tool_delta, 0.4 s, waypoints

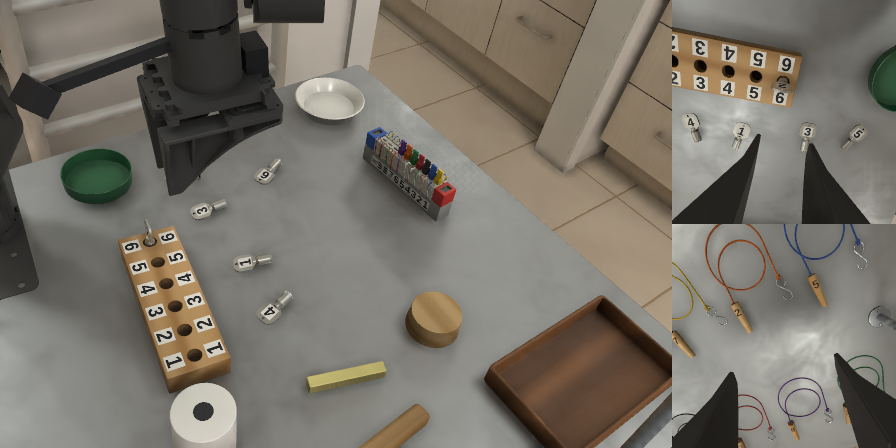R 281 391 81, -3 100 2, -44 -3 90, 75. L -104 408 444, 7 100 0, -42 2 91, 36. Camera 1369, 8 72 69, 99 -11 0

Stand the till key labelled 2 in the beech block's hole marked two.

L521488501500500500500
